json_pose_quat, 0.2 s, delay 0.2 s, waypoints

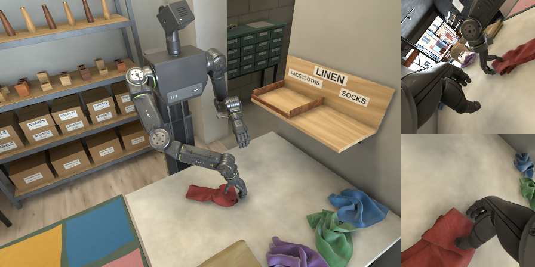R 531 4 24, -14 -31 -94, 38 86 -34, 56, tips 12 5 104, 18 74 105, 3 74 105, -11 74 102, -23 75 92. L 402 135 171, 25 0 -97, -91 34 -24, 44, tips 12 -11 104, 18 -67 105, 4 -68 105, -11 -68 102, -23 -70 91. Base. Camera 1139 -428 907, -73 35 -58, 48 87 -8
{"right": {"position": [0.531, 0.004, 0.024], "rotation": [0.036, -0.205, -0.963, 0.169], "gripper": 0.056, "thumb": [0.012, 0.005, 0.104], "index": [0.018, 0.074, 0.105], "middle": [0.003, 0.074, 0.105], "ring": [-0.011, 0.074, 0.102], "little": [-0.023, 0.075, 0.092]}, "left": {"position": [0.402, 0.135, 0.171], "rotation": [0.105, -0.571, 0.811, -0.073], "gripper": 0.044, "thumb": [0.012, -0.011, 0.104], "index": [0.018, -0.067, 0.105], "middle": [0.004, -0.068, 0.105], "ring": [-0.011, -0.068, 0.102], "little": [-0.023, -0.070, 0.091]}, "base": [0.000, 0.000, 0.000]}

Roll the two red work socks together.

{"right": {"position": [0.530, 0.002, 0.023], "rotation": [0.038, -0.205, -0.962, 0.178], "gripper": 0.049, "thumb": [0.012, 0.011, 0.104], "index": [0.018, 0.072, 0.105], "middle": [0.003, 0.073, 0.105], "ring": [-0.011, 0.068, 0.102], "little": [-0.023, 0.069, 0.092]}, "left": {"position": [0.402, 0.134, 0.171], "rotation": [0.102, -0.573, 0.810, -0.077], "index": [0.018, -0.068, 0.105]}}
